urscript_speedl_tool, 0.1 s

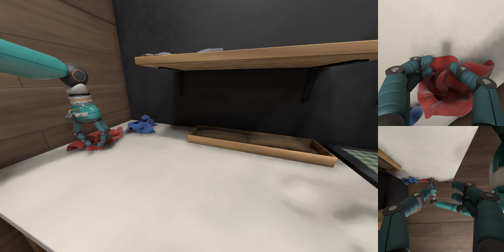R 223 20 107, -77 57 28, -34 0 -94, 37, tips 0 -27 145, 12 27 146, -12 26 146. L -357 221 428, 2 100 1, -99 2 -11, 28, tips 0 23 145, 12 -22 146, -12 -22 147. Base. Head 20 20. Camera 252, 0 34 94, 100 0 0

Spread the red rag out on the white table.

speedl(in_tool([0.000, 0.000, 0.000, 0.00, 0.00, 0.00]), a=5) # right
rq_move(180) # right
set_thumb([0.000, 0.000, 0.000]) # right
set_index([0.000, 0.000, 0.000]) # right
set_middle([0.000, 0.000, 0.000]) # right
speedl(in_tool([0.009, 0.011, 0.010, 0.00, 0.00, 0.00]), a=5) # left
rq_move(197) # left
set_thumb([0.000, 0.000, 0.000]) # left
set_index([0.000, 0.000, 0.000]) # left
set_middle([0.000, 0.000, 0.000]) # left
set_base([0.000, 0.000, 0.00])
set_head([0.00, 0.00])
